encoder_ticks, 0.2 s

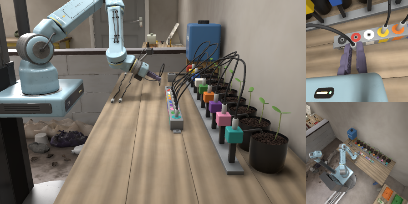R joints -44 51 -42 141 16 -73 -124, 547 47 92, 88 -1 -47, -1 -100 1, 11. Torso joints 494. Base. Camera 529 -1087 359, 0 95 -31, 100 0 -1
1553,2626,1566,3655,2234,1212,636,11,494,0,0,2048

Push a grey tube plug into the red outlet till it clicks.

1559,2632,1564,3628,2219,1237,634,0,494,0,0,2048
